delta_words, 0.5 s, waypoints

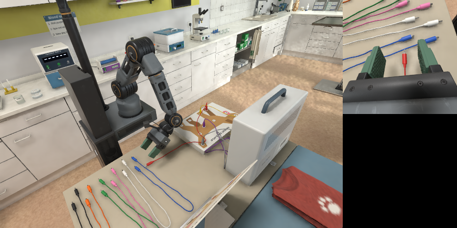R -158 606 562, -67 53 -52, -61 1 79, 60. Base. Camera 699, -5 58 81, 100 8 0

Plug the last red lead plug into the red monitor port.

R right 2 down 70 near 1 cw 4 close 37 B500500500
